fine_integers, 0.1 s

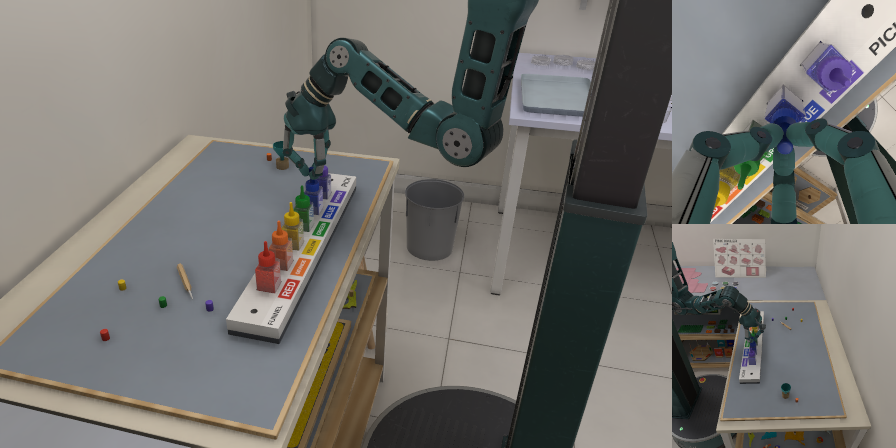R 410 -56 138, 1 -1 -100, -96 -27 -1, 6, tips 0 -10 151, 10 6 150, -10 6 151. Base. Camera -29 949 706, 30 -79 -54, -93 -36 -1
41026,-5638,13757,-25059,18945,-144,554,0,-972,15113,1004,580,15050,-1029,594,15132,0,0,0

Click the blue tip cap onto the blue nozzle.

41045,-5498,12393,-25113,18974,23,2273,0,1410,13624,-1956,-1040,12722,2035,-1085,12717,4,0,3
